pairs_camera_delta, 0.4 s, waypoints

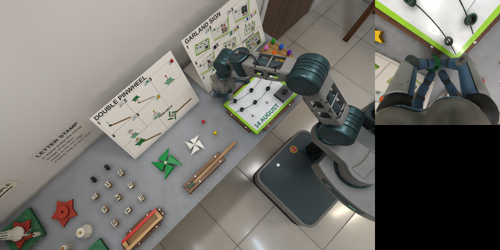R 167 -152 1093, 11 32 94, -84 54 -8, 19, tips 0 -21 157, 23 0 157, 0 16 154, -21 0 157. Base. Camera 1040, -11 -32 -94

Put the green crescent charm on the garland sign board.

position x=+66 y=+47 z=-53 rotation rx=-0.4 ry=+0.0 rz=-0.5 grip=-3 thumb thumb_x=+0 thumb_y=+3 thumb_z=-1 index index_x=-7 index_y=+0 index_z=-3 middle middle_x=+0 middle_y=+0 middle_z=+0 ring ring_x=+6 ring_y=+0 ring_z=-3 | base forward=+0 left=+0 turn_left=+0.0
